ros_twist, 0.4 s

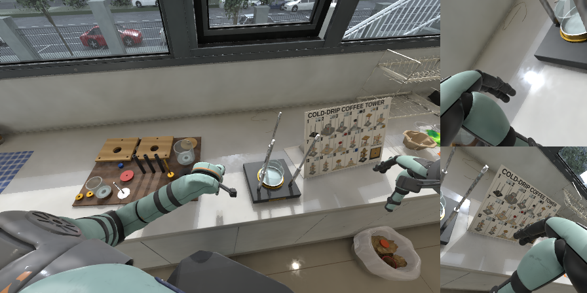R 398 -226 1117, 0 0 -100, 100 0 0, 81, tips 13 -10 103, 18 89 104, 3 90 105. L 394 166 898, 0 -1 -100, -99 -17 0, 72, tips 13 3 105, 18 -82 106, 3 -82 106. Base. Head 22 45. Camera 93 30 1455, 62 27 -74, 38 -93 -2

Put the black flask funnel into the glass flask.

right_twist: {linear: {x: 0.000, y: 0.000, z: 0.000}, angular: {x: 0.00, y: 0.00, z: 0.00}}
right_gripper: {position: 0.081}
right_thumb: {thumb_x: 0.000, thumb_y: 0.000, thumb_z: 0.000}
right_index: {index_x: 0.000, index_y: 0.000, index_z: 0.000}
right_middle: {middle_x: 0.000, middle_y: 0.000, middle_z: 0.000}
left_twist: {linear: {x: -0.019, y: 0.093, z: -0.024}, angular: {x: 0.00, y: 0.00, z: 0.68}}
left_gripper: {position: 0.072}
left_thumb: {thumb_x: 0.000, thumb_y: 0.000, thumb_z: 0.000}
left_index: {index_x: 0.000, index_y: 0.000, index_z: 0.000}
left_middle: {middle_x: 0.000, middle_y: 0.000, middle_z: 0.000}
cmd_vel: {linear: {x: 0.000, y: 0.000}, angular: {z: 0.000}}
head: {pan: 0.00, tilt: 0.00}
